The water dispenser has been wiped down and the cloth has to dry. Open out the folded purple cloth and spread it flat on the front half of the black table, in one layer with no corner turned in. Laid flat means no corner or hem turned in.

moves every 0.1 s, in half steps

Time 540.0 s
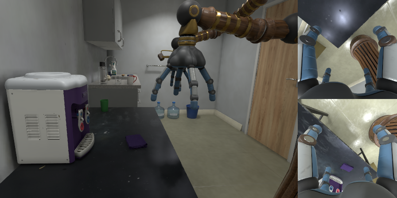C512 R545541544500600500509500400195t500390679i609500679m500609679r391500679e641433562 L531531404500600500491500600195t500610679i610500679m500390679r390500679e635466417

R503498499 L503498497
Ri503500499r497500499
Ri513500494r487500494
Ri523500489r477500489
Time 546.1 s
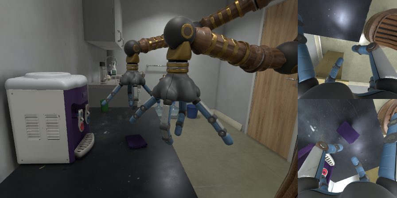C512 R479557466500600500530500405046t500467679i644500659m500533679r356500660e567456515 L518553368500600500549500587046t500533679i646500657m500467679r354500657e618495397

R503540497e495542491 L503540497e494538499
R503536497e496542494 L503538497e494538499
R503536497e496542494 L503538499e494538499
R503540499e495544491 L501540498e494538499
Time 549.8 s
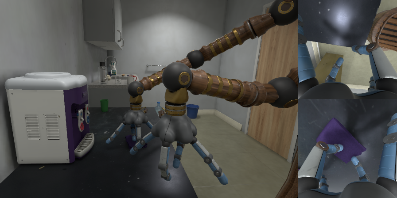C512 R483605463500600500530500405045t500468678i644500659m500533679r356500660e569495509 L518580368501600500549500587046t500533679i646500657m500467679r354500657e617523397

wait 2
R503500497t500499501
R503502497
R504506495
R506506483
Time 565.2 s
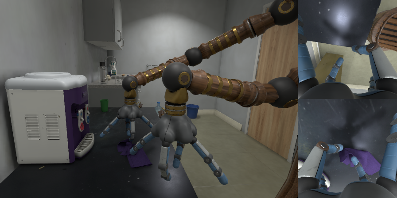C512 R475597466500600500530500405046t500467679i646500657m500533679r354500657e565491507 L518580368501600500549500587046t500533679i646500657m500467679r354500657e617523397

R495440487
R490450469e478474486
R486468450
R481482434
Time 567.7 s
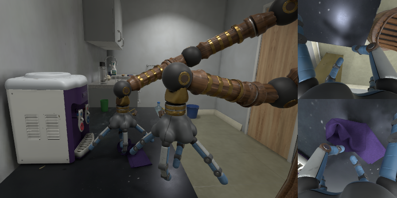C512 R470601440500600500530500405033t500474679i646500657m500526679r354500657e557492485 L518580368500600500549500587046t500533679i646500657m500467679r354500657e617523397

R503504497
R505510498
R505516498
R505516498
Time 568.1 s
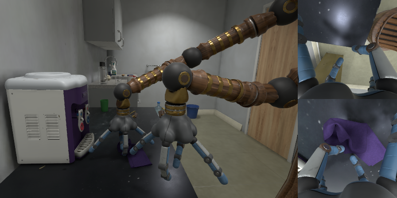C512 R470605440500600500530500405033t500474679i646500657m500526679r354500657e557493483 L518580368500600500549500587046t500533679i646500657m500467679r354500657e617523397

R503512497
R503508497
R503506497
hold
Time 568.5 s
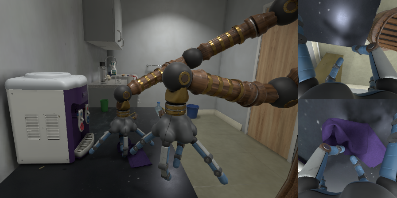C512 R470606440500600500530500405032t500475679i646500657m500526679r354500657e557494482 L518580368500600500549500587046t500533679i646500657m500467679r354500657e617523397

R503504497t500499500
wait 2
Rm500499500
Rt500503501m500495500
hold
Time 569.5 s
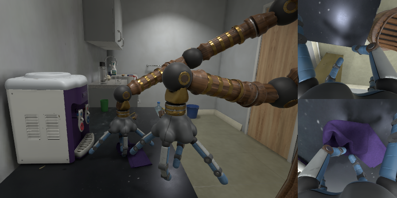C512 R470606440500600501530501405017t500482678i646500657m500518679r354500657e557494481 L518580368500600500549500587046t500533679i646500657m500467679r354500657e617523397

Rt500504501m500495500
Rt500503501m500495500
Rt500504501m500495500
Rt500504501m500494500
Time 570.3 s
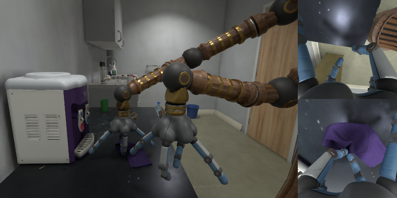C512 R470606440500600500530500405000t500488680i646500657m500508681r354500657e557494481 L518580368500600500549500587046t500533679i646500657m500467679r354500657e617523397

Rt500509495i498500502m500487492r502500502
Rt500522488i493500506m500477481r507500506
Rt500530481i493500506m500466469r507500506
Rt500528481i492500506m500463469r508500506
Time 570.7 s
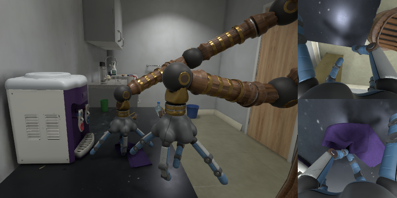C512 R470606440500600500530500405000t500492679i640500662m500509680r360500662e557494481 L518580368500600500549500587046t500533679i646500657m500467679r354500657e617523397

Rt500526482i492500506m500462470r508500506
Rt500525483i492500506r508500506
Ri492500505r508500505
Ri492500505r508500505
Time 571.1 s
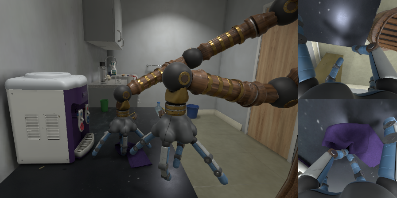C512 R470606440500600500530500405000t500492679i631500669m500509680r369500669e557494481 L518580368500600500549500587046t500533679i646500657m500467679r354500657e617523397

Ri492500505r508500505
Ri492500505r508500505
Ri491500505r509500505
Ri493500504r507500504
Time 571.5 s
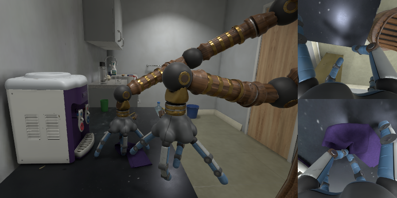C512 R470606440500600500530500405000t500492679i621500675m500509680r379500675e557494481 L518580368500600500549500587046t500533679i646500657m500467679r354500657e617523397

Ri495500502r505500502
Ri496500501r504500501
Ri497500501
Rr502500501
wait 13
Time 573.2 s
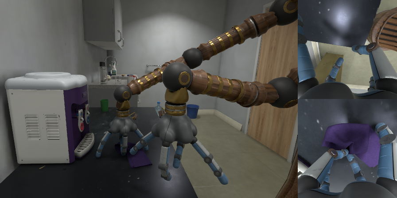C512 R470606440500600500530500405000t500492679i616500677m500509680r385500677e557494481 L518580368500600500549500587046t500533679i646500657m500467679r354500657e617523397

hold
hold
hold
hold
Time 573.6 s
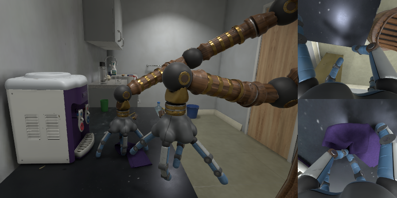C512 R470606440500600500530500405000t500492679i616500677m500509680r385500677e557494482 L518580368500600500549500587046t500533679i646500657m500467679r354500657e617523397

R507484499
R508462501
R510440507e496474538
R517428512
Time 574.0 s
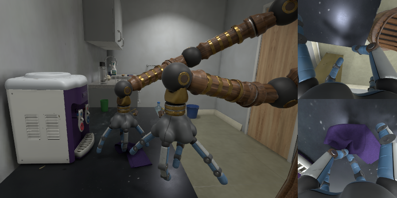C512 R471599440500600500530500405000t500492679i616500677m500509680r385500677e557491488 L518580368501600500549500587046t500533679i646500657m500467679r354500657e617524398

R528430521
R536438532
R543452541
R549462546e528488565 L501500503
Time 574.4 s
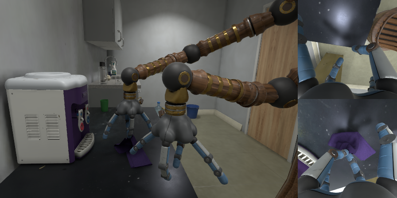C512 R478586447499600500530500405000t500494678i616500677m499505678r385500677e562487505 L518580368501600500549500587046t500533679i646500657m500467679r354500657e617524398

R549466551m501467473e530488564 L502502521
R551472552e534492561 L502504545
R558484552e539500559 L502508569
R558494552e543504555 L501510584
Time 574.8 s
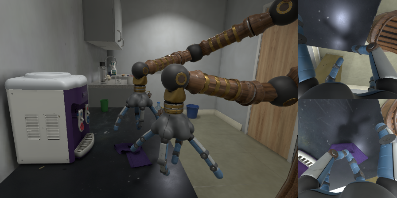C512 R489580458499600500530500405000t500494678i616500677m498506678r385500677e571485521 L518581377501600500549500587046t500533679i646500657m500467679r354500657e619522400

R558508551e544508548 L501510590
R559518549 L500510588
R558522546t500521485i496500502m502469476r503500501 L500512588
R557524543t500514490i491500504m502477484r508500503 L500512588
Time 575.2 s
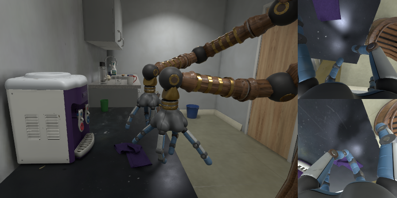C512 R502584470499600500530500405000t500494678i615500677m498506678r385500677e582488532 L518584397501600499549500587046t500533679i646500657m500467679r354500657e622519406

R559524544t500508494m502486490r509500503 L502510589
R554522542t500501498i491500503m502496497r509500503 L500510581e496476523
R535514525t500500499i503500498m502499498r497500499 L501504551
Rt500500499i513500494m501499499r486500495 L502500514
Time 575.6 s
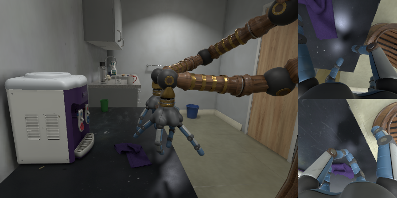C512 R512589478499600500530500405000t500491678i606500681m499507678r394500680e593490539 L518587414501600499549500587046t500533679i646500657m500467679r354500657e622515410

Ri519500492r481500492
Ri517500492r484500492
Ri511500494r489500494
Ri507500496r493500496
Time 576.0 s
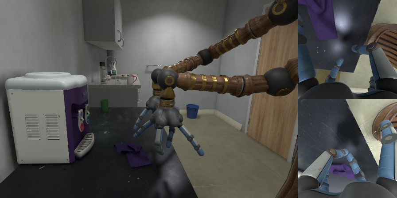C512 R512589478500600500530500405000t500491678i626500672m499508678r374500672e592490539 L518587414501600500549500587046t500533679i646500657m500467679r354500657e622516410

R503498503r495500497 L504496502
R503498503i503500498 L504496502
hold
Rt500502499r499500499
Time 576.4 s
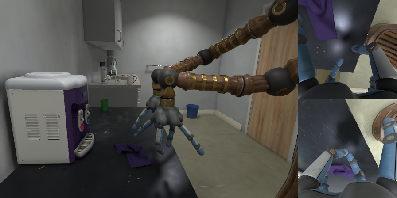C512 R512589479500600500530500405000t500491678i631500669m499508678r369500669e593490539 L518586414500600500549500587046t500533679i646500657m500467679r354500657e622515411

hold
hold
R489500486500510500500t500500499i502500499m501499499r498500499 L504498491
R473500472500520500500t500492501i507500496m501508501r493500496 L507496484
R459502460500528500500t500483501i512500491m501518501r488500492e456510456 L511498476
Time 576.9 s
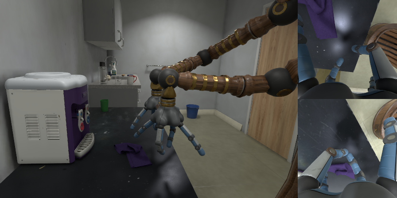C512 R509589476500600500523500403000t500489677i634500667m499508678r366500667e590492536 L518586413500600500550500587046t500533679i646500657m500467679r354500657e623516410

R450502451502532501500t500481501i512500490m501522501r488500490 L512498473
R447502447502534501500i506500495m500516501r493500494 L513498471
R448502450499536502500t500495500i506500494r495500496 L515496472
R450502451499536502500i504500497r495500496 L515496472
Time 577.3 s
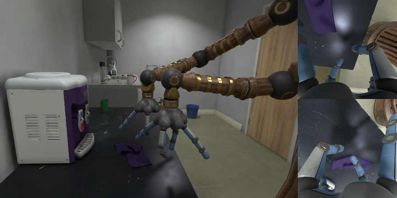C512 R497590465501600500496500400038t500471678i642500661m500528679r357500660e579494524 L521586407500600500550500587046t500533679i646500657m500467679r354500657e625519408

R450502451501534503500i505500496 L515496472
R448504450501534503500t500501500m500499500e453502435 L512496473
R446504449501536503500i502500498m500499500 L512496473
R446502449501536503500t500501500i502500498 L513498471
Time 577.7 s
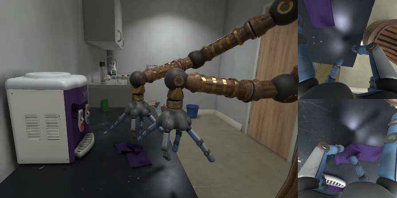C512 R485592455501600500469500405037t500471679i645500659m500528679r355500659e569495510 L523585401500600500550500587046t500533679i646500657m500467679r354500657e628521407

R452502452501532503500 L513498471
R464500464501524503500 L512498479
R478498477501516503500 L508498488
R492496490 L505498494
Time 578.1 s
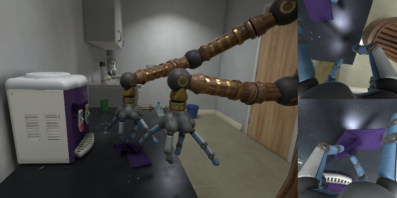C512 R476592447501600501451501413037t500472679i644500659m500528679r356500659e563495498 L525585396500600500550500587046t500533679i646500657m500467679r354500657e629523405

R499496497499502502500
hold
hold
hold
hold
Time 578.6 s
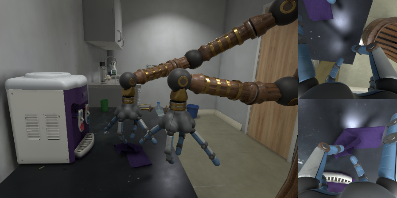C512 R476592446500600500450500413037t500472679i644500659m500528679r356500659e563495498 L525585396500600500549500587046t500533679i646500657m500467679r354500657e629523405

R502498496
L501498498
hold
hold
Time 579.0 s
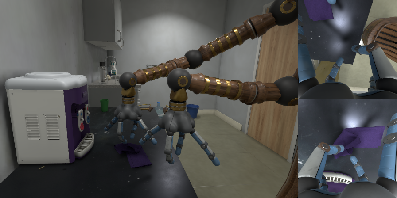C512 R476592446500600500450500413037t500472679i644500659m500528679r356500659e563495498 L525585396500600500549500587046t500533679i646500657m500467679r354500657e629523405

hold
R503508497i502500498m500499499
R503520497500502500500t500506498i500500499m500490496r500500499
R503530497500506500500t500501500i502500498m500497500r498500498
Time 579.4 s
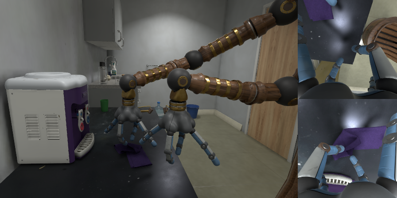C512 R476596446501600500449500414030t500475678i642500661m500524677r357500660e563496496 L525585396500600500549500587046t500533679i646500657m500467679r354500657e629523405

R503536499501506503500t500504498i502500498m500494497r499500499
R503532497501504503500t500511495i501500499m500484492r501500500e496508479
R503522499500504500500t500500501i504500496m500499500r497500497e495502482
R503514499t500504498i502500498m500492497r498500499
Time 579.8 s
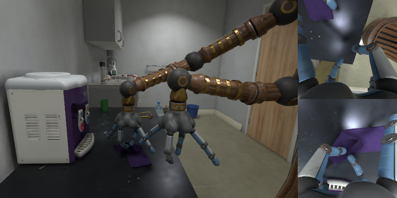C512 R476603446501600500446500416016t500480676i640500662m500516674r360500663e563498493 L525585396500600500549500587046t500533679i646500657m500467679r354500657e629523405

R503510497t500494504i506500495m500511506r493500494
Ri505500496r495500496
Rr496500497
R503498499i503500497
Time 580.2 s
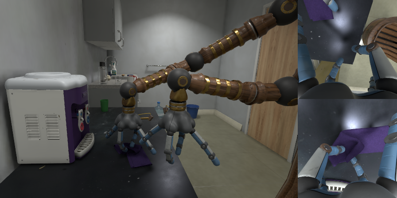C512 R476604446500600500446500416029t500476679i645500659m500524679r354500658e563499493 L525585396500600500549500587046t500533679i646500657m500467679r354500657e629523405

hold
hold
hold
Rt500505500m500495500
hold
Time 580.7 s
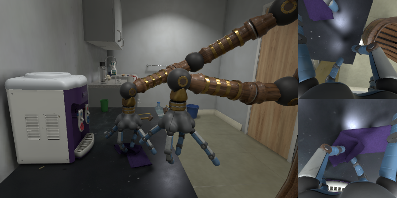C512 R476604446500600500446500416026t500478679i646500658m500523679r355500659e563499493 L525585396500600500549500587046t500533679i646500657m500467679r354500657e629523405

Rt500505500m500495500
Rt500505500m500494500
Rt500505500m500495500
Rt500505500m500494500
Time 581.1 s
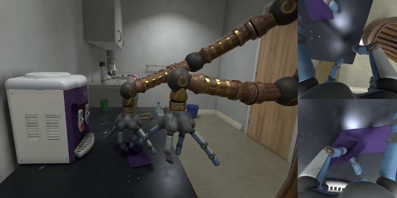C512 R476604446500600500446500416013t500484679i646500658m500517679r355500659e563499493 L525585396500600500549500587046t500533679i646500657m500467679r354500657e629523405

Rt500506500m500494500
Rt500505500m500494500
Rt500506499m500494499
Rt500506499m500493499
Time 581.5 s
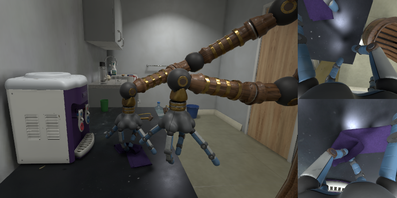C512 R476604446500600500446500416001t500490679i646500658m500511680r355500659e563499493 L525585396500600500549500587046t500533679i646500657m500467679r354500657e629523405

Rt500505500m500493501
Rt500505500m500492501
Rt500508500m500491499
Rt500513494i498500502m500481491r501500500
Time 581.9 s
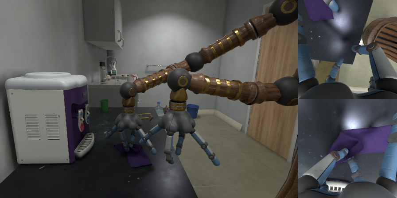C512 R476604446500600500446500416000t500491683i646500658m500510684r355500659e563499493 L525585396500600500549500587046t500533679i646500657m500467679r354500657e629523405

Rt500523485i492500506m500465479r504500503
Rt500531477m500452466r507500506
Rt500531477i492500506r507500505
Rt500531478i492500506r506500504
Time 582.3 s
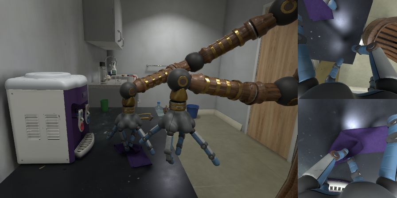C512 R476604446500600500446500416000t500491681i637500664m500508683r365500667e563499493 L525585396500600500549500587046t500533679i646500657m500467679r354500657e629523405

Ri492500505r505500504
Ri492500505r508500505
Ri492500505r508500505
R503494499i492500505r505500503
